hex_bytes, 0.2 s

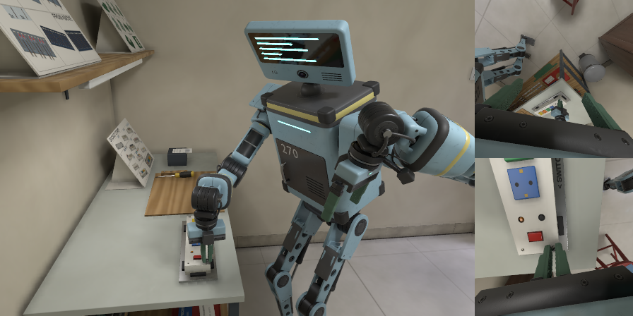R -86 650 835, 0 100 -1, 97 0 24, 8. L 242 352 639, -17 97 19, -74 0 -67, 110. Base. Camera 715, 1 35 94, 100 -2 0

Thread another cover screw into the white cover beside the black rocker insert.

7FF7FE7E7800800800FFF800800800800800800000800800800
